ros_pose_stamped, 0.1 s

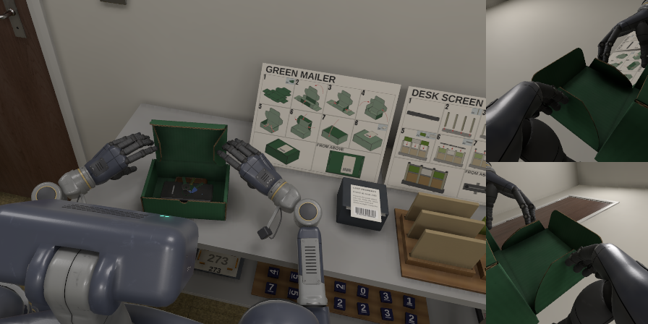R 598 -122 872, 76 53 -37, 0 58 82, 89, tips 15 -5 124, 23 100 125, 4 99 125, -13 99 122, -28 99 105. L 596 120 871, 77 -52 -38, -1 57 -82, 89, tips 15 5 124, 23 -100 125, 4 -99 125, -12 -99 122, -27 -97 106. Base. Camera -142 -133 1568, 73 -1 -68, 4 -100 6
right_pose: {position: {x: 0.5982, y: -0.1219, z: 0.8720}, orientation: {x: 0.192, y: 0.807, z: 0.419, w: 0.370}}
right_gripper: {position: 0.0890}
right_thumb: {thumb_x: 0.0149, thumb_y: -0.0048, thumb_z: 0.1244}
right_index: {index_x: 0.0230, index_y: 0.0996, index_z: 0.1249}
right_middle: {middle_x: 0.0040, middle_y: 0.0988, middle_z: 0.1251}
right_ring: {ring_x: -0.0128, ring_y: 0.0993, ring_z: 0.1216}
right_little: {little_x: -0.0277, little_y: 0.0988, little_z: 0.1051}
left_pose: {position: {x: 0.5960, y: 0.1203, z: 0.8711}, orientation: {x: -0.198, y: 0.805, z: -0.416, w: 0.373}}
left_gripper: {position: 0.0891}
left_thumb: {thumb_x: 0.0148, thumb_y: 0.0047, thumb_z: 0.1241}
left_index: {index_x: 0.0228, index_y: -0.1002, index_z: 0.1250}
left_middle: {middle_x: 0.0038, middle_y: -0.0986, middle_z: 0.1253}
left_ring: {ring_x: -0.0123, ring_y: -0.0986, ring_z: 0.1217}
left_little: {little_x: -0.0273, little_y: -0.0975, little_z: 0.1059}
base: {forward: 0.0000, left: 0.0000, turn_left: 0.000}

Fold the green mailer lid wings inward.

right_pose: {position: {x: 0.5955, y: -0.1366, z: 0.8732}, orientation: {x: 0.217, y: 0.800, z: 0.407, w: 0.383}}
right_gripper: {position: 0.0895}
right_thumb: {thumb_x: 0.0149, thumb_y: -0.0047, thumb_z: 0.1244}
right_index: {index_x: 0.0240, index_y: 0.1002, index_z: 0.1246}
right_middle: {middle_x: 0.0040, middle_y: 0.0989, middle_z: 0.1251}
right_ring: {ring_x: -0.0128, ring_y: 0.0995, ring_z: 0.1216}
right_little: {little_x: -0.0276, little_y: 0.0989, little_z: 0.1051}
left_pose: {position: {x: 0.5918, y: 0.1357, z: 0.8723}, orientation: {x: -0.225, y: 0.800, z: -0.400, w: 0.388}}
left_gripper: {position: 0.0889}
left_thumb: {thumb_x: 0.0149, thumb_y: 0.0047, thumb_z: 0.1241}
left_index: {index_x: 0.0227, index_y: -0.0991, index_z: 0.1251}
left_middle: {middle_x: 0.0039, middle_y: -0.0987, middle_z: 0.1253}
left_ring: {ring_x: -0.0122, ring_y: -0.0988, ring_z: 0.1217}
left_little: {little_x: -0.0275, little_y: -0.0993, little_z: 0.1055}
base: {forward: -0.0001, left: 0.0002, turn_left: 0.000}
